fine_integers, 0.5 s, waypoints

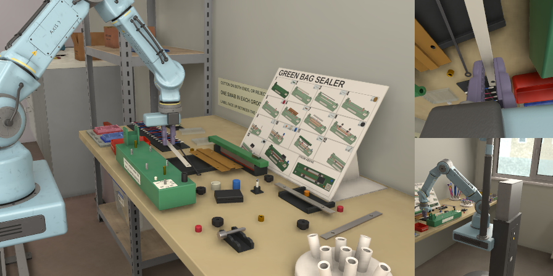R 533 145 59, 0 0 -100, -99 13 0, 12. Base. Camera 79 -977 417, 44 85 -28, 89 -46 0
53326,14517,5891,20741,-23582,-3,1249,0,0,0

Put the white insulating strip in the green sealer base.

46332,11163,12954,21524,-22792,-147,40,2,2,1
